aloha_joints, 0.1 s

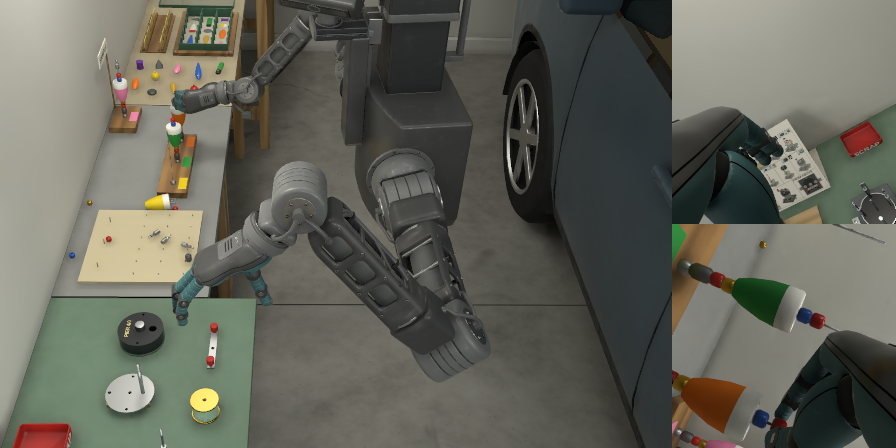R joints 26 99 -73 105 -56 -39 73, 476 -643 169, 59 -76 -28, 79 62 -1, 1, tips 16 35 125, 16 59 125, 6 44 66, -10 42 59. L joints -13 86 63 104 90 -104 10, 382 529 552, 0 0 -100, -100 0 0, 96, tips 15 12 123, 21 -106 124, 4 -106 125, -13 -107 122. Torso joints 451. Base. Camera 375 1339 1389, -14 -75 -65, -99 15 4
[-0.221, 1.497, 1.100, 1.808, 1.579, -1.807, 0.176, 1.00, 0.015, 0.012, 0.123, 0.021, -0.106, 0.124, 0.004, -0.106, 0.125, -0.013, -0.107, 0.122, 0.457, 1.720, -1.268, 1.830, -0.979, -0.678, 1.279, 0.01, 0.016, 0.035, 0.125, 0.016, 0.059, 0.125, 0.006, 0.044, 0.066, -0.010, 0.042, 0.059, 0.451, 0.000, 0.000, 0.000]

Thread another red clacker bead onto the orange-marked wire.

[-0.221, 1.497, 1.100, 1.809, 1.579, -1.807, 0.176, 1.00, 0.015, 0.012, 0.123, 0.021, -0.106, 0.124, 0.004, -0.106, 0.125, -0.013, -0.107, 0.122, 0.455, 1.710, -1.271, 1.822, -0.984, -0.682, 1.282, 0.00, 0.016, 0.041, 0.123, 0.016, 0.054, 0.124, 0.006, 0.044, 0.066, -0.010, 0.042, 0.059, 0.451, 0.000, 0.000, 0.000]
